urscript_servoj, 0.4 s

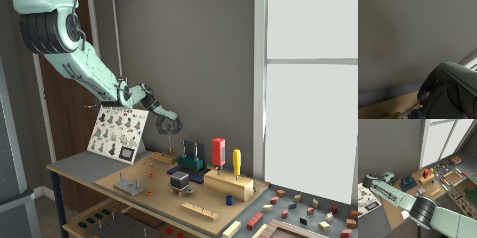R joints -36 51 36 -37 -81 83, 731 333 168, 0 0 -100, 73 -68 0, 11, tips 22 35 129, 23 78 131, 8 52 90, -13 48 80. Torso joints 764. Base. Camera -233 -786 641, 66 71 -26, 72 -69 -6
servoj([-0.6335, 0.8940, 0.6215, -0.6426, -1.4119, 1.4554])
rq_move(230)
set_thumb([0.022, 0.035, 0.129])
set_index([0.023, 0.078, 0.131])
set_middle([0.008, 0.052, 0.090])
set_ring([-0.013, 0.048, 0.080])
set_torso([0.764])
set_base([0.000, 0.000, 0.0000])

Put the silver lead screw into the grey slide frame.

rq_move(247)
set_thumb([0.022, 0.040, 0.129])
set_index([0.024, 0.072, 0.131])
